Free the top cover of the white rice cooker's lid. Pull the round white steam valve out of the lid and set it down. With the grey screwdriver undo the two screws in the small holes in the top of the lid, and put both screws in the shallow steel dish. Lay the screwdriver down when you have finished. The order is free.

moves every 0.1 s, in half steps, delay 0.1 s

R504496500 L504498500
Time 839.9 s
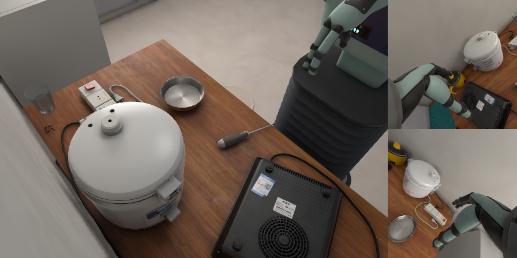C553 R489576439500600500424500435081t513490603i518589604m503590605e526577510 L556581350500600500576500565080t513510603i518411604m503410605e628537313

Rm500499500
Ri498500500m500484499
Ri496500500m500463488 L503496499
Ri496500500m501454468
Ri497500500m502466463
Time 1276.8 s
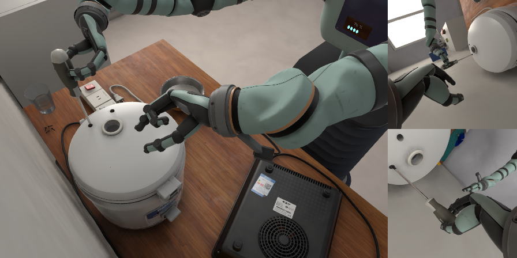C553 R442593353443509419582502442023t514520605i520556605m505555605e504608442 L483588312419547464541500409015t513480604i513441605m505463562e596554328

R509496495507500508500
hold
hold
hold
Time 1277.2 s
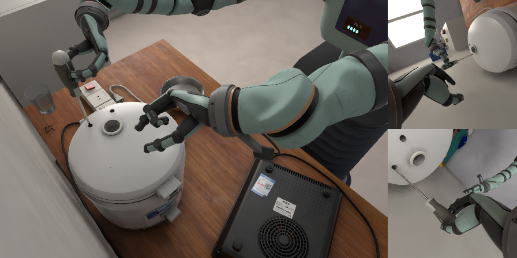C553 R443593352442509419582507443023t514520605i520556605m505555605e504607442 L483588312419547464541500409015t513480604i513441605m505463562e596554328

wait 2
R504500502
R504506502498504499500
R504504497502524496500
R503500493506546496500
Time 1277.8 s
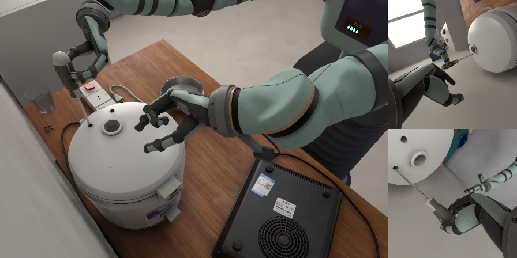C553 R442594352439509421579505439023t513520605i520556605m505555605e504608442 L483588312419547464541500409015t513480604i513441605m505463562e596554328

R503500488505558498500
R504502487505560498500
R506502483507558499500
R501502479506564501500
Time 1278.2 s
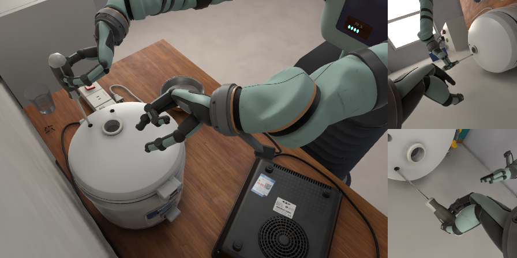C553 R442594351412514454547508412023t513520605i520556605m505555605e504608450 L483588312419547464541500409015t513480604i513441605m505463562e595554328

R497500479506576501500
R493500479505586503500
R491500478505594503500
R496498480507586503500
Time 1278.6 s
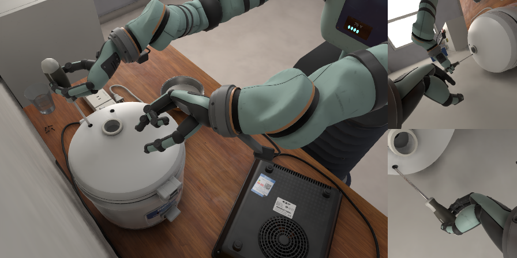C553 R439595348402515510491512401023t513520605i520555605m505555605e508613431 L483588312419547464541500409015t513480604i513441605m505463562e595554328

R502494483509572504500
R505494489507552503500
R509492495504526502500
R505496503
